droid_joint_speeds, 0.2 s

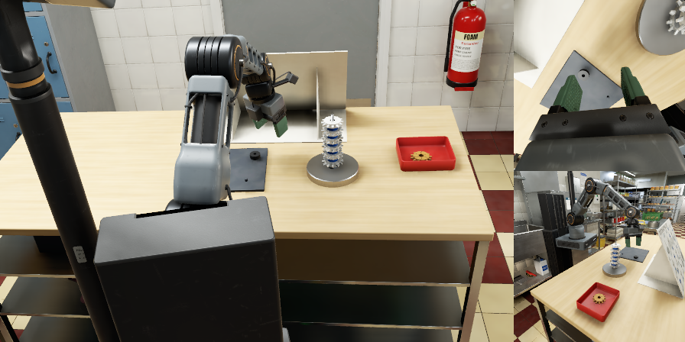R joints 18 37 86 -10 46 -142, 581 -193 962, 15 -18 -97, -76 -65 1, 64. Torso joints 509. Base. Camera -736 -67 1747, 82 -5 -57, -11 -99 -8

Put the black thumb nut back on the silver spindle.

[-0.14, 0.55, -0.54, 0.44, 0.47, -0.47, 0.32, 0.000, 0.000, 0.000, 0.00]
